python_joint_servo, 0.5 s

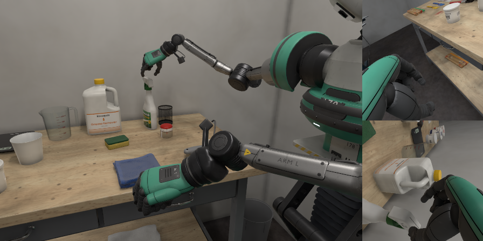R joints 2 69 41 78 55 -70 -54, 400 -759 293, 11 -63 -77, 98 18 -1, 32, tips 15 14 124, 15 78 125, 6 44 74, -10 40 66, -22 39 59. L joints 81 36 -94 100 36 -44 82, 551 -15 126, 14 -35 -92, -96 17 -21, 20, tips 15 -22 124, 15 -71 126, 6 -44 74, -10 -40 66, -22 -39 60. Torso joints 361. Camera 624 416 469, -30 -90 -33, -95 31 -1
right.servo_j([0.038, 1.201, 0.709, 1.355, 0.967, -1.221, -0.947])
right.gripper.move(0.032)
right.move_thumb(0.015, 0.014, 0.124)
right.move_index(0.015, 0.078, 0.125)
right.move_middle(0.006, 0.044, 0.074)
right.move_ring(-0.010, 0.040, 0.066)
right.move_little(-0.022, 0.039, 0.059)
left.servo_j([1.409, 0.625, -1.644, 1.754, 0.632, -0.768, 1.429])
left.gripper.move(0.020)
left.move_thumb(0.015, -0.022, 0.124)
left.move_index(0.015, -0.071, 0.126)
left.move_middle(0.006, -0.044, 0.074)
left.move_ring(-0.010, -0.040, 0.066)
left.move_little(-0.022, -0.039, 0.060)
torso.move(0.361)

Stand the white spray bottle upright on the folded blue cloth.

right.servo_j([0.089, 1.212, 0.599, 1.191, 1.022, -1.091, -1.043])
right.gripper.move(0.024)
right.move_thumb(0.015, 0.018, 0.124)
right.move_index(0.015, 0.075, 0.125)
right.move_middle(0.006, 0.044, 0.075)
right.move_little(-0.021, 0.039, 0.059)
left.move_index(0.016, -0.071, 0.125)
left.move_ring(-0.010, -0.041, 0.066)
left.move_little(-0.021, -0.040, 0.059)
